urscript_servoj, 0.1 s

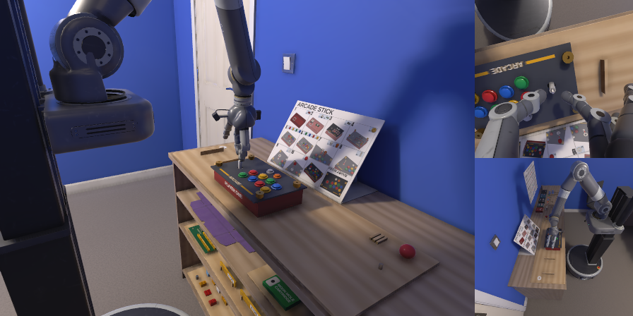R joints -6 38 6 121 -2 22 -70, 506 113 131, 2 10 -100, 32 94 10, 27, tips 0 -27 176, 30 124 157, 0 24 179, -30 122 160. Torso joints 870. Base. Camera -5 -688 477, 49 79 -36, 85 -53 1
servoj([-0.0986, 0.6633, 0.1075, 2.1062, -0.0268, 0.3925, -1.2291])
rq_move(209)
set_thumb([0.000, -0.027, 0.176])
set_index([0.030, 0.124, 0.157])
set_middle([0.000, 0.024, 0.179])
set_ring([-0.030, 0.122, 0.160])
set_torso([0.870])
set_base([0.000, 0.000, 0.0000])

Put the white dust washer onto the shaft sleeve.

servoj([-0.0986, 0.6513, 0.1077, 2.1065, -0.0312, 0.4090, -1.2310])
set_ring([-0.030, 0.126, 0.156])
